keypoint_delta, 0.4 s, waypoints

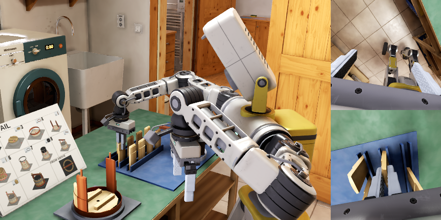R -170 718 1509, 0 100 0, -86 0 51, 9. L 54 487 827, 0 100 0, -19 0 98, 110. Base. Camera 1638, 1 34 94, 100 -2 0

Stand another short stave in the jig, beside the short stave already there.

R500469499492500504507500496 L500500500 B500500500
